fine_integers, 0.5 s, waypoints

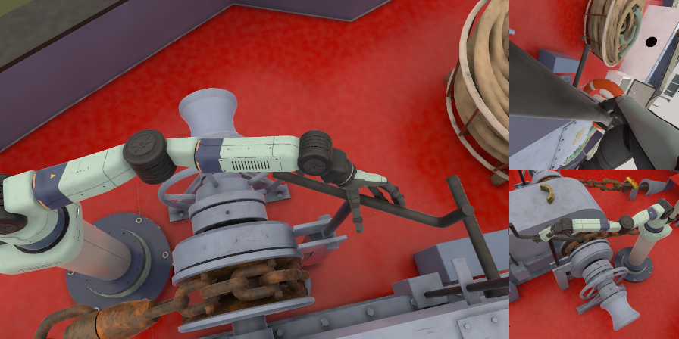R 888 -202 960, 21 -86 -46, 86 39 -34, 96, tips 15 -12 123, 21 108 123, 1 117 123, -19 114 120, -28 103 103. Camera 562 -376 1865, 7 36 -93, 98 -20 0
88824,-20173,96021,10119,19820,-10284,9600,1517,-1189,12303,2112,10813,12329,78,11703,12283,-1851,11358,11960,-2819,10316,10293

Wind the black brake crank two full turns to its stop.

83690,-23376,96293,13678,18381,-12044,8944,1534,-1141,12310,2148,10172,12619,284,8366,12659,-922,8810,12460,-2797,10392,10212
